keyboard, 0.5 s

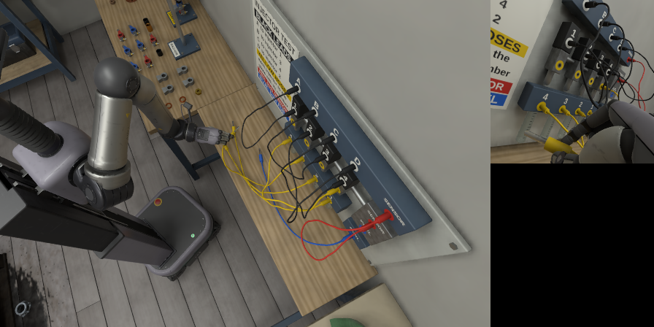R -123 844 453, 63 74 21, 73 -49 -48, 3, tips 13 28 104, 13 49 105, 6 38 53, -8 36 47. Base. Camera 1819, -8 92 38, 100 8 0

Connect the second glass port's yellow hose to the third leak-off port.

> d45 r16 s102 k8 e12 l11 x3 thumb -1 -8 4 index -1 7 4
